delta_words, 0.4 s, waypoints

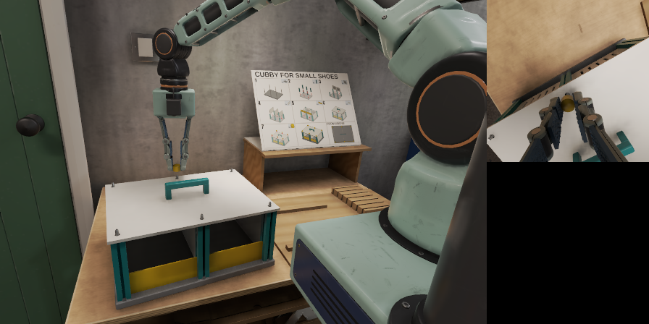R -162 251 704, 0 100 0, 99 0 17, 19. Base. Camera 453, 1 33 94, 100 -4 0

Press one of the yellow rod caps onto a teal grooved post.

R down 20 away 1 tipaway 0 close 19 B500500500
